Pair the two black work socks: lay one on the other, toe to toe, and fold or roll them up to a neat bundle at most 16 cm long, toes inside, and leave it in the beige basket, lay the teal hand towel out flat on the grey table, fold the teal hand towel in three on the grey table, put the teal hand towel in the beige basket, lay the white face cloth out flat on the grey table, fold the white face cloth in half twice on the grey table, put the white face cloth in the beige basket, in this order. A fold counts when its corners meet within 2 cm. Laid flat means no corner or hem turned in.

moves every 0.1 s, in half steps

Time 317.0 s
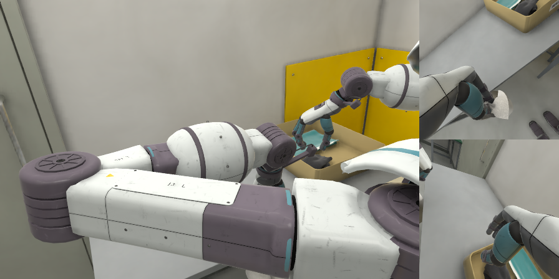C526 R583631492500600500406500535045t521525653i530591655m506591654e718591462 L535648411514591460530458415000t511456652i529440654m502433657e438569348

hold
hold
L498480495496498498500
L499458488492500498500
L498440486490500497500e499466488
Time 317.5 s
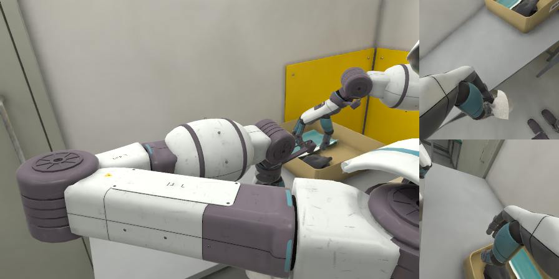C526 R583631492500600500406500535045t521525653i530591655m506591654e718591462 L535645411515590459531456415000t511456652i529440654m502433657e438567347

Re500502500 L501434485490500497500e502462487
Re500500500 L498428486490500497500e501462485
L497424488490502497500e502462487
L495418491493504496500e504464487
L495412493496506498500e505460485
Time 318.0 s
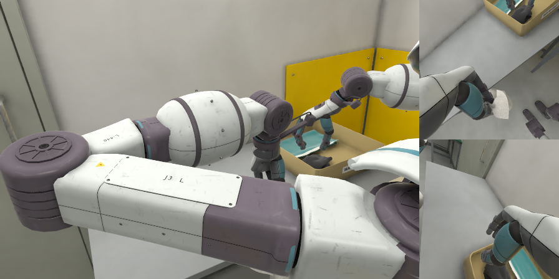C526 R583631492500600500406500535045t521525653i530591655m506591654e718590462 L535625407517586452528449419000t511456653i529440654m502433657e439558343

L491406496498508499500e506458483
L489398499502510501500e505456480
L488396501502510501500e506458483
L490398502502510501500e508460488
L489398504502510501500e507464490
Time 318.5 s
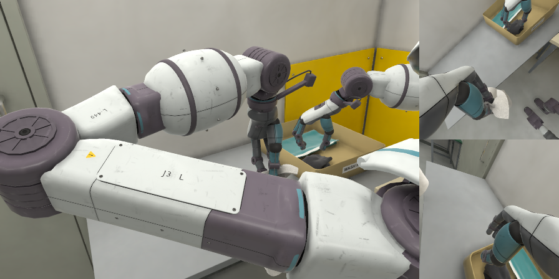C526 R583631492500600500406500535045t521525653i530591655m506591654e718591462 L532601406513587452522451416000t511456653i529440654m502433657e440547338

Rt500502500i500498500m500499500 L485400508504512502500e509464491
R498498499t500504500m500499500 L479408521507514504500e506468492
R495496496500502500500t501507499i500496499 L470418534510516503500
R494496495t500501500i500499500m500501500 L463438553514518503500
R492496494500504500500t500498500m500499500 L455462565517518502500
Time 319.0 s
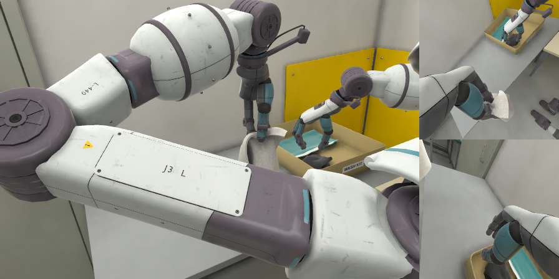C526 R582631492500600500406500535038t522530653i530588654m506590654e718591462 L525579413506591458512458410000t512456653i529440654m502434657e441541336

R492494494 L453480573519518503500
R493492492500504500500 L452490575519516503500e497514505
R493492492 L451494576520516501500e497512501
R493492492500504500500 L451494576520518501500
R493494492 L450496576522518500500
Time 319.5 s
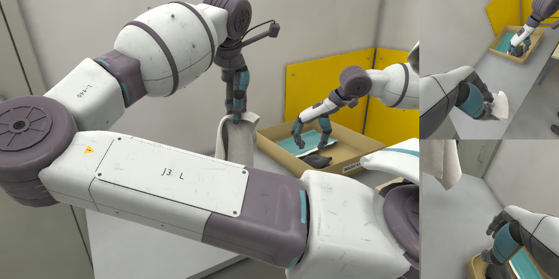C526 R580629490500600500408500538042t521527653i530589655m506589654e716590463 L513575433499596472497472404000t512456653i529439654m502434657e440545338

R492494494500504500500 L451496576522516500500
R492494494 L450496576521516497500e496518500
R492492494500504500500 L452496575521518497500
R493492492 L450496576521518497500
R493492492500504500500 L452496575521516497500
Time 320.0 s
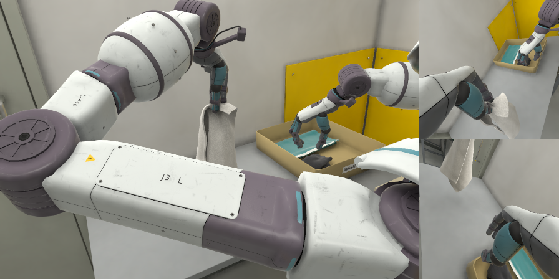C526 R578627488500600500409500541042t521527653i530589655m506589654e715590464 L501574453498599489482489402000t513455653i529439654m502434657e439550340

R492494494 L457496566519514498500
R494496495 L465498554516512499500
L480500532510506498500e499506502
L494500513505502498500
hold
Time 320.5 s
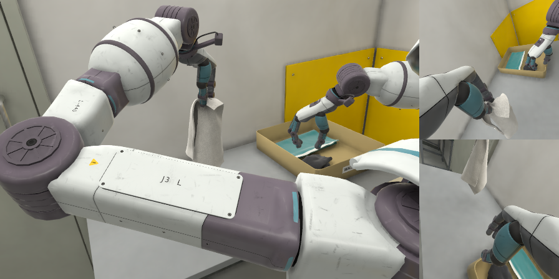C526 R577626487500600500409500542042t521527653i530589655m506589654e713590465 L494574465500600499474499403000t513455653i529438655m502434657e439553342

hold
hold
hold
hold
hold
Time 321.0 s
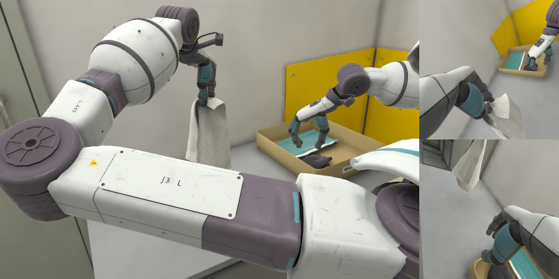C526 R577626487500600500409500542042t521527653i530589655m506589654e714590465 L494574465500600500474500403000t513455653i529438655m502434657e439553342

hold
hold
hold
hold
hold
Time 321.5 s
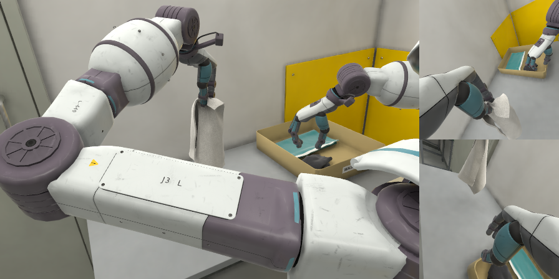C526 R577626487500600500409500542042t521527653i530589655m506589654e714590465 L494574465500600500474500403000t513455653i529438655m502434657e439553342

hold
hold
hold
hold
hold
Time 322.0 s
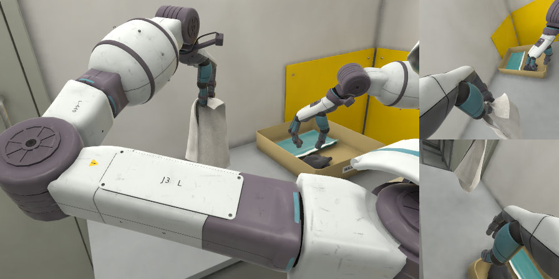C526 R577626487500600500409500542042t521527653i530589655m506589654e714590465 L494574465500600500474500403000t513455653i529438655m502434657e439553342

hold
hold
hold
hold
hold
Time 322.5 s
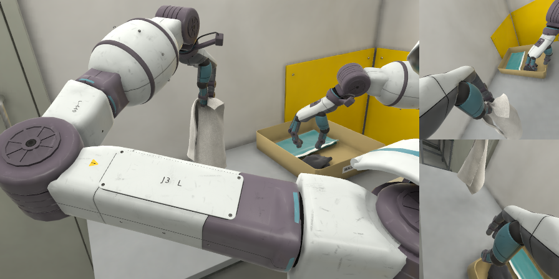C526 R577626487500600500409500542042t521527653i530589655m506589654e714590465 L494574465500600500474500403000t513455653i529438655m502434657e439553342

hold
hold
hold
hold
hold
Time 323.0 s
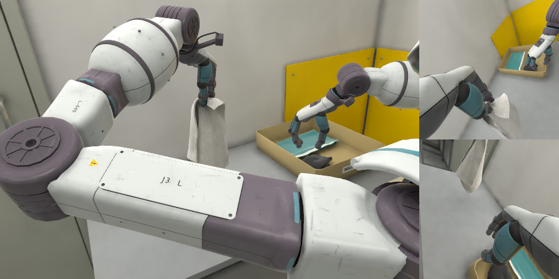C526 R577626487500600500409500542042t521527653i530589655m506589654e714590465 L494574465500600500474500403000t513455653i529438655m502434657e439553342

hold
hold
hold
hold
hold
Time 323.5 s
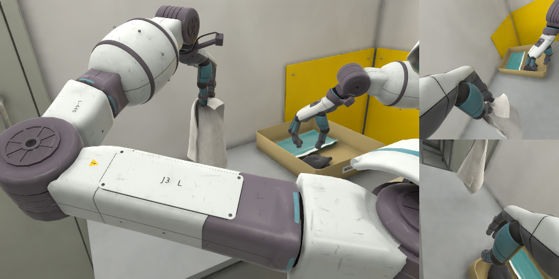C526 R577626487500600500409500542042t521527653i530589655m506589654e714590465 L494574465500600500474500403000t513455653i529438655m502434657e439553342

hold
hold
hold
hold
hold
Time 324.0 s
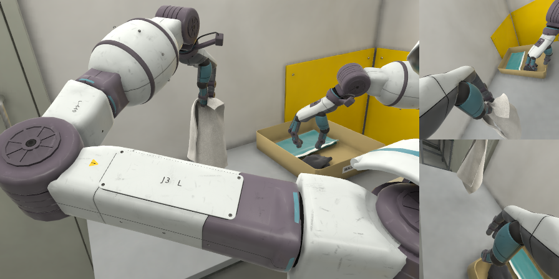C526 R577626487500600500409500542042t521527653i530589655m506589654e714590465 L494574465500600500474500403000t513455653i529438655m502434657e439553342

hold
hold
hold
hold
hold
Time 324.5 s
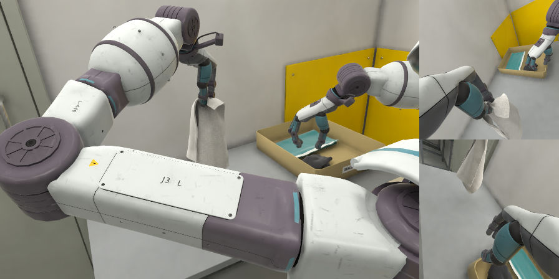C526 R577626487500600500409500542042t521527653i530589655m506589654e714590465 L494574465500600500474500403000t513455653i529438655m502434657e439553342

hold
hold
hold
hold
hold
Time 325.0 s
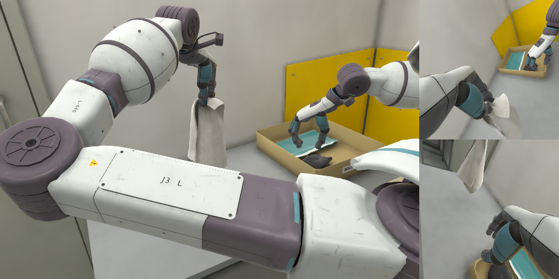C526 R577626487500600500409500542042t521527653i530589655m506589654e714590465 L494574465500600500474500403000t513455653i529438655m502434657e439553342

hold
hold
hold
hold
R498498499499502502500
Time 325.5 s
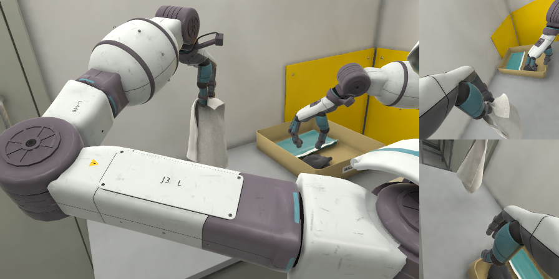C526 R577626487500600500409500542042t521527653i530589655m506589654e714590465 L494574465500600500474500403000t513455653i529438655m502434657e439553342

R484496497494504504500
R469494496486506506500
R449492495477508511500e463506520
R436490493471510515500e458510522
R429490490470510516500e456516521
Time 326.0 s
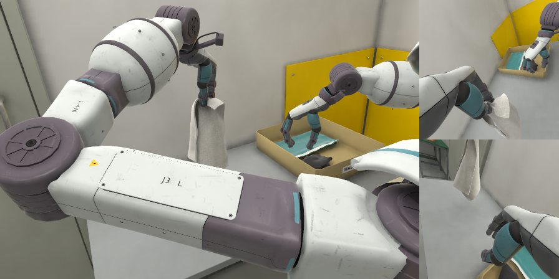C526 R569625485494599489411500546042t521527653i530589655m506589654e707591468 L494574465500600500474500403000t513455653i529438655m502434657e439553342

R429490490469510518500
R429490490471512519500
R432490489471512519500
R430490488470512521500
R432490489470510521500
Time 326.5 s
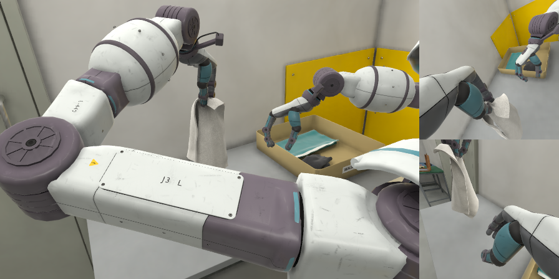C526 R549621481475589462417500555042t521527653i530589655m506589654e696598472 L494574465500600500474500403000t513455653i529438655m502434657e439553342

R432494489472512522500e465530507
R430492488472512522500
R430492488472512522500
R431492486473512523500
R431494486472512524500
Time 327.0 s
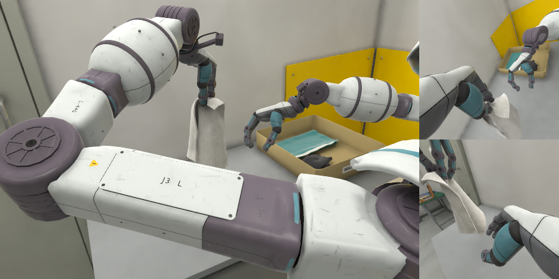C526 R532619478458573446422501562042t521527653i530589655m506589654e686607474 L494574465500600500474500403000t513455653i529438655m502434657e439553342

R434494485473512523500e463542498
R443494490479510521500e470534497
R457494492483508516500
R478498496
R493500496
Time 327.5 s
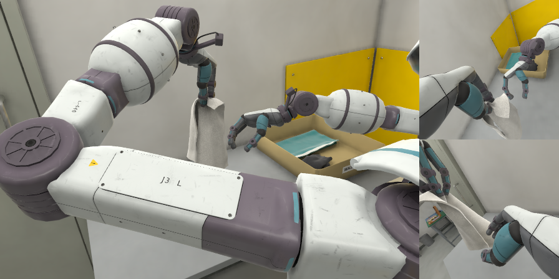C526 R517616475443554438427501568042t521527653i530589655m506589654e679615473 L494574465500600500474500403000t513455653i529438655m502434657e439553342

hold
hold
hold
hold
hold
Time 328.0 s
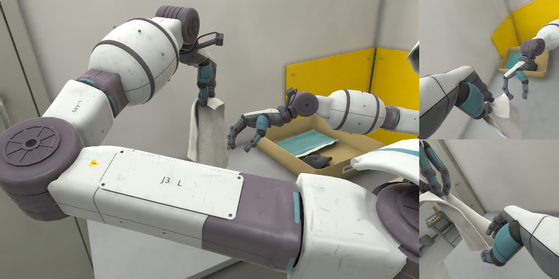C526 R517616475442553438427500568042t521527653i530589655m506589654e679615473 L494574465500600500474500403000t513455653i529438655m502434657e439553342

hold
R500500500499500502500
hold
hold
hold
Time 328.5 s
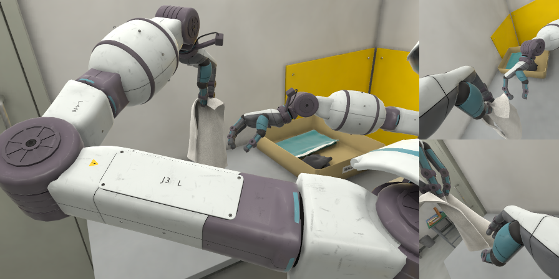C526 R517616475442553438427500568042t521527653i530589655m506589654e679615473 L494574465500600500474500403000t513455653i529438655m502434657e439553342

hold
hold
hold
hold
hold
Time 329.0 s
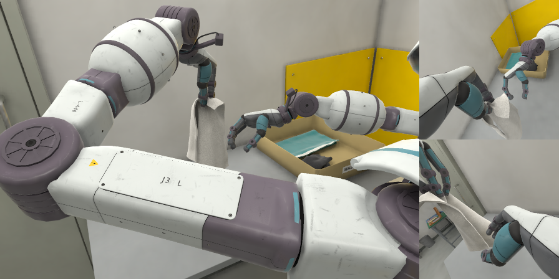C526 R517616475442553438427500568042t521527653i530589655m506589654e679615473 L494574465500600500474500403000t513455653i529438655m502434657e439553342

hold
hold
hold
hold
hold
hold
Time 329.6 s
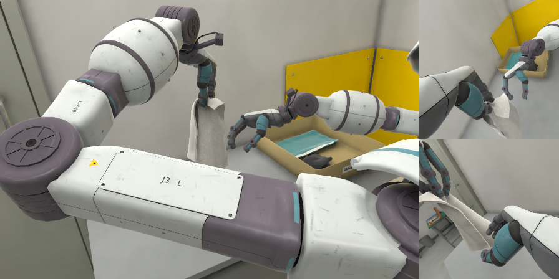C526 R517616475442553438427500568042t521527653i530589655m506589654e679615473 L494574465500600500474500403000t513455653i529438655m502434657e439553342

hold
hold
hold
hold
hold
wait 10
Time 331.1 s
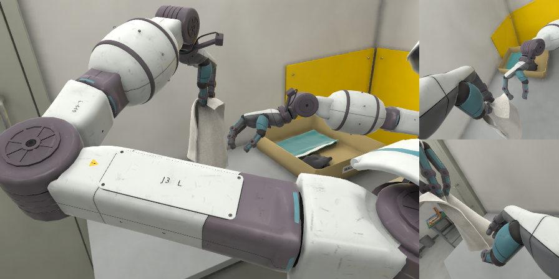C526 R517616475442553438427500568042t521527653i530589655m506589654e679615473 L494574465500600500474500403000t513455653i529438655m502434657e439553342

hold
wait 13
R498502499
R487508491
R475518483500498500500
R468524475
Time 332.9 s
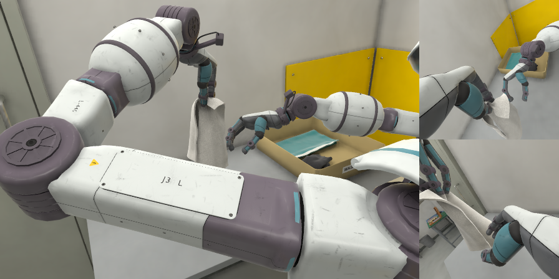C526 R514618473442553438427500568042t521527653i530589655m506589654e677617473 L494574465500600500474500403000t513455653i529438655m502434657e439553342

R464526473500498500500 L498500499
R464524473500498500500
R463524475500498500500
R466524474500498500500e470510501
R469522476500498500500
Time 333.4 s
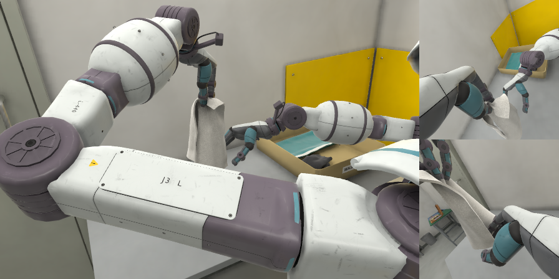C526 R505625467444553436425500566042t521527653i530589655m506589654e668621473 L494574465500600500474500403000t513455653i529438655m502434657e439553342

R482512487
R494506495
hold
Rt500501500i500498500m500499500
Rt500505500i500495500m500496500
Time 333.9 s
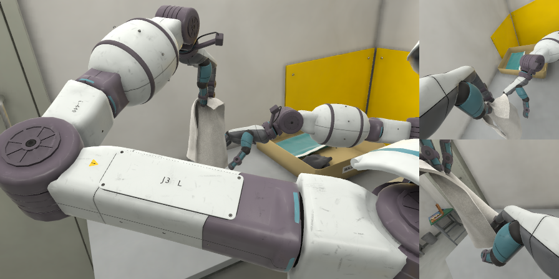C526 R503626465444553436425500566041t521527653i530589655m506589654e666621473 L494574465500600500474500403000t513455653i529438655m502434657e439553342

Ri500495500
Ri500495500m500496500
Rt500504500i500495500m500496500
Ri500495500m500496500
Rt500504500i500495500m500496500
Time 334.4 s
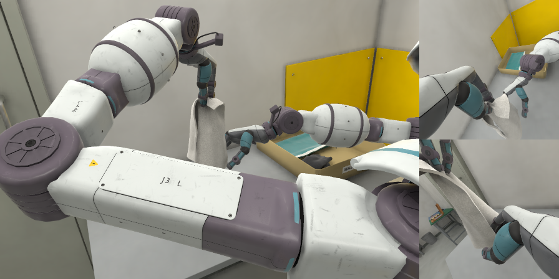C526 R503626465444553436425500566028t522533653i530581655m506583654e666621473 L494574465500600500474500403000t513455653i529438655m502434657e439553342

Rt500504500i500495500m500496500
Rt500504500i500495500m500496500
Rt500504500i500494500m500496500
Rt500504500i500494500m500496500
Rt500504500i500494500m500496500
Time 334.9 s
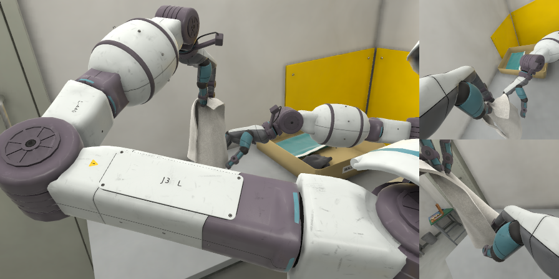C526 R503626465444553436425500566015t522539653i530573655m506577654e666621473 L494574465500600500474500403000t513455653i529438655m502434657e439553342

Rt499504500i500494500m500496500
Rt499504500i500494500m500496500
Rt500504500i500494499m500496500
Rt500504500i500493499m500496500
Rt500505500m500496500
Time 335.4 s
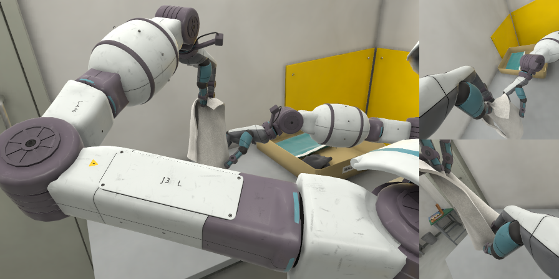C526 R503626465444553436425500566004t521544653i530565655m506571654e666621473 L494574465500600500474500403000t513455653i529438655m502434657e439553342

Rt500505500m500496500
Rt500502499i500498499m500496500
Rm500495500
Rm500495500
Rm500495500
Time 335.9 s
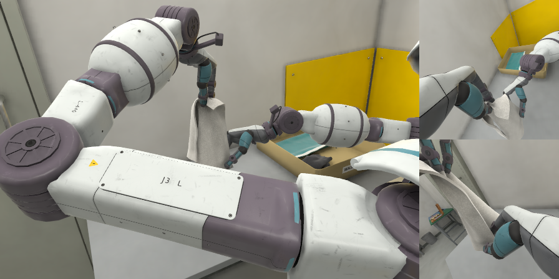C526 R503626465444553436425500566001t521543654i530565655m506565655e666621473 L494574465500600500474500403000t513455653i529438655m502434657e439553342

Rt501508498i500495498m500499499
Rt502521494i499487495m500495497
Rt503532488i499479491m501492495
Rt504535485i498476489m501489494
Rt504535485
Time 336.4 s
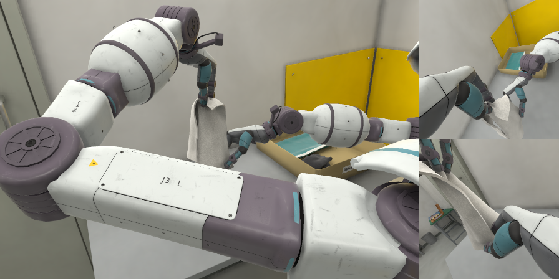C526 R503626465444553436425500566000t521545653i529564655m506564654e666621473 L494574465500600500474500403000t513455653i529438655m502434657e439553342

hold
hold
Ri497476489
Rm501489494
hold
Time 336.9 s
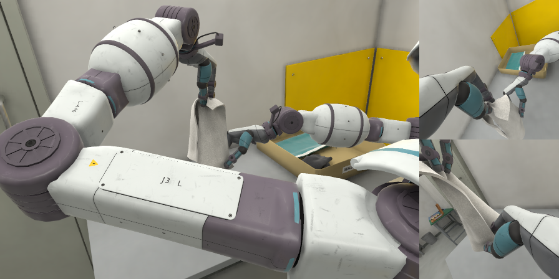C526 R503626465444553436425500566000t521545653i530564655m506564654e666621473 L494574465500600500474500403000t513455653i529438655m502434657e439553342

Rt505535485
hold
hold
hold
hold
R517486511507502495500 L494506504500506500500
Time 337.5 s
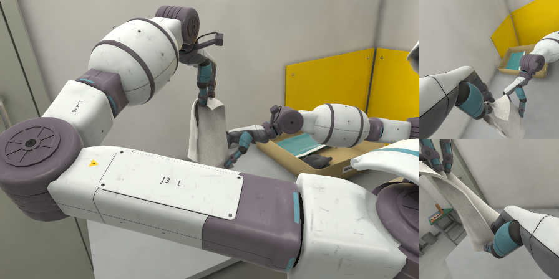C526 R503626465444553436425500566000t521545653i530564655m506564654e666621473 L494574465500600500474500403000t513455653i529438655m502434657e439553342

R534472521512506488500 L488512505500510500500
R549456533519508485500 L485518508500514500500
R555454534520508483500 L484520510502516501500
R556448541521510479500e537428516 L480524514500518500500
R551448545524512478500e528424516 L475526519500520500500
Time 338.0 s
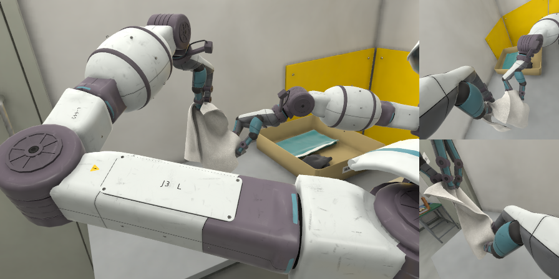C526 R515617473448568449430500571000t521545653i530564655m506564654e674609477 L490578467499600500462500407000t514455653i529438655m502434657e439557343

R534450552527514477500e507426517 L473532529501522498500
R517458560528514478500e489432517 L470536539501524498500
R500460564529516476500t505535485 L468538547500526500500
R493464568531518477500 L466538550500526500500
R490464566531518477500i498475488 L466538550500526500500
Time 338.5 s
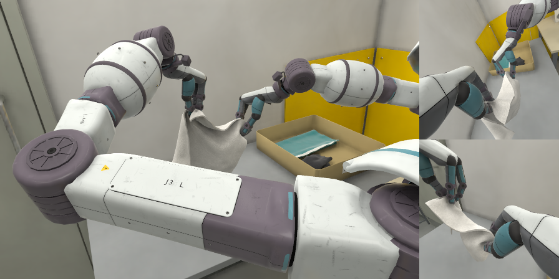C526 R520607489457586474440494580000t521545653i530564655m506564654e672592481 L483587477500600500443500418000t514455653i529438655m502435657e440562351

R490466566529518476500 L466538550502526501500e514518554
R483470572527518477500e443444512 L466536557502524501500e518512558
R476476575526516479500e440448509 L464536565502520501500
R469480581522514482500e439454506 L463528571500516500500
R468492580517512484500e440468504 L465530572499512502500
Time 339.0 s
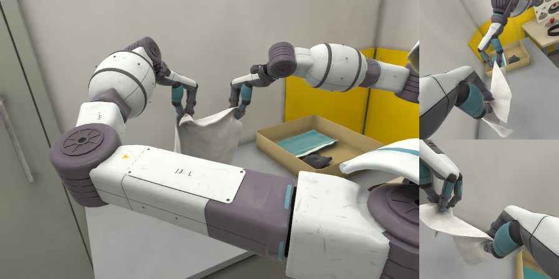C526 R516600509472596499450486585000t520545653i530564655m506564655e658579483 L474596492501600500429501430000t515455653i529437655m502435657e445566367

R465496581513510486500e441476502 L466524575501510503500
R464496578512510488500e437478501 L466520575501508503500
R464498578512508488500e434482499 L467518573502508501500
R462498577513508491500e435482497 L466518575502508501500
R462498577513508491500 L466518575501506503500
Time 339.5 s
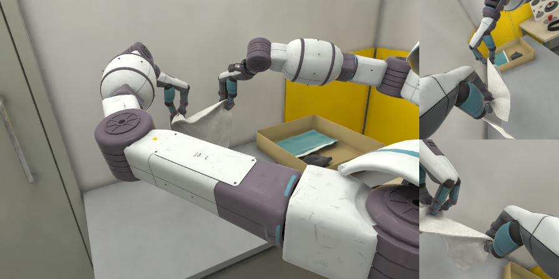C526 R508598529483598510455483588000t520545653i530564655m506564655e642573483 L465601510501600500423501436000t515455653i529437655m502435657e457567389

R465500572512508490500 L468520571501506503500
R471498559509506491500 L475516557501504503500
R479500543507506495500 L482510542501504503500
R484502532506504496500 L484506532
R489500523505502498500 L491502522500502504500
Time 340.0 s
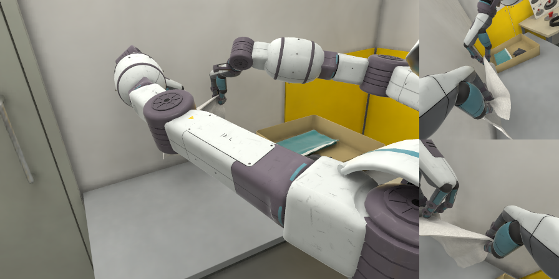C526 R502598544491598517459481589000t520546653i530564655m506564655e629571482 L459606524501600500420501440000t515455653i529437655m502435657e478565410

R493502514 L497500512
hold
L497500501499500502500
L498500499
hold
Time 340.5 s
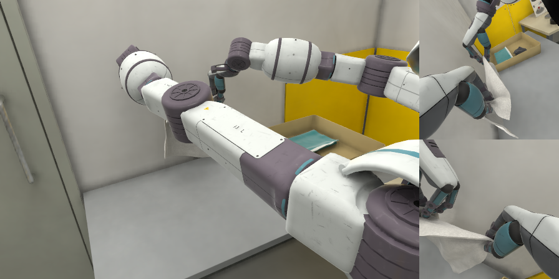C526 R501598545491598519459479589000t520546653i530564655m506564655e628571481 L458606525500600500420500440000t515455653i529437655m502435657e485563416

hold
hold
hold
hold
hold
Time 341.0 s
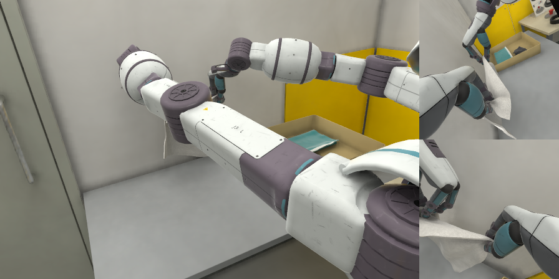C526 R501598545491598519459479589000t520546653i530564655m506564655e628571481 L458606525499600500420500440000t515455653i529437655m502435657e484563415

hold
hold
hold
hold
hold
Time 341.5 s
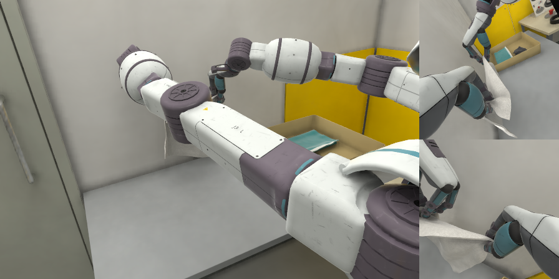C526 R501598545491598519459479589000t520546653i530564655m506564655e628571481 L458606525499600500420500440000t515455653i529437655m502435657e484563415

hold
hold
hold
hold
hold
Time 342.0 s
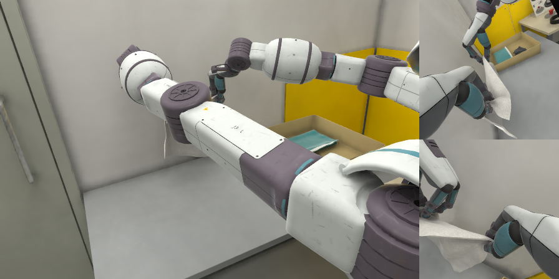C526 R501598545491598519459479589000t520546653i530564655m506564655e628571481 L458606525499600500420500440000t515455653i529437655m502435657e484563415

hold
hold
hold
hold
hold
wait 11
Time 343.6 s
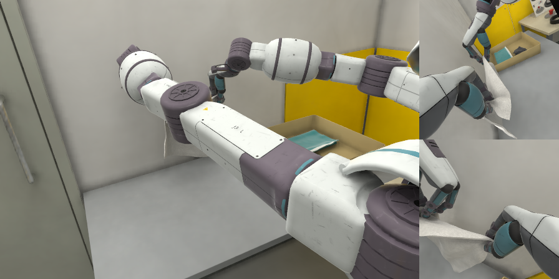C526 R501598545491598519459479589000t520546653i530564655m506564655e628571481 L458606525499600500420500440000t515455653i529437655m502435657e484563415

hold
hold
hold
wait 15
R501514494e506498501 L501520498501502498500
R503530488 L504542493
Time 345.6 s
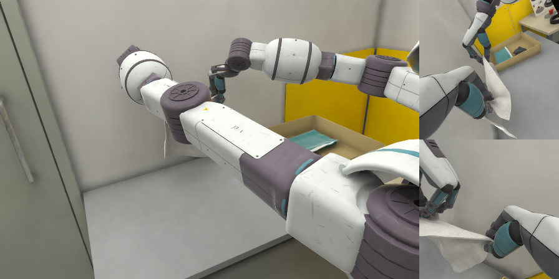C526 R501598545491598519459479589000t520546653i530564655m506564655e628571482 L458606525500600500420500440000t515455653i529437655m502435657e484564415

R507542481 L506562487500504500500
R510546476 L508562479
R516544463 L516556468e425540434
R523538453 L522544455501502498500
R527532444 L526532446501504498500
